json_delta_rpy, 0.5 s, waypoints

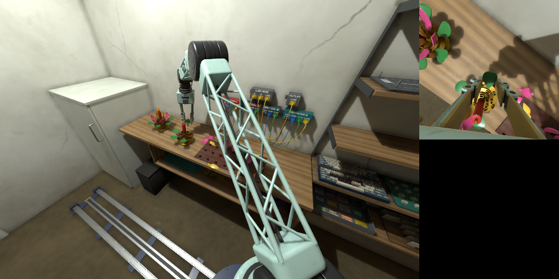R 1046 12 133, 3 2 -100, -34 -94 -3, 40. Base. Head -20 37. Camera 63 181 682, 75 -27 -60, -34 -94 0

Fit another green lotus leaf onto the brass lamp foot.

{"arm": {"position": {"x": -3.6, "y": 23.9, "z": -24.9}, "rotation": {"roll": 0.4, "pitch": -1.5, "yaw": 0.6}, "grip": 0.21}, "base": {"forward": -0.1, "left": 0.0, "turn_left": 0.0}}
